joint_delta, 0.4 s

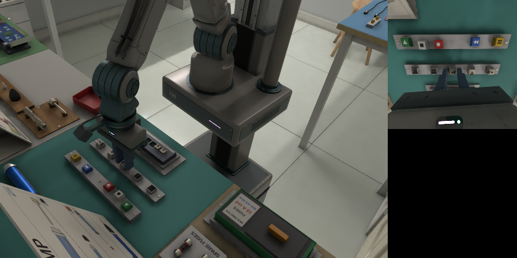R joints -15 26 3 108 -2 46 12, 516 147 30, 1 0 -100, 13 -99 0, 22. Torso joints 414. Camera 783 598 610, -55 -49 -67, -71 70 7

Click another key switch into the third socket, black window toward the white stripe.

R500500500500500500500491
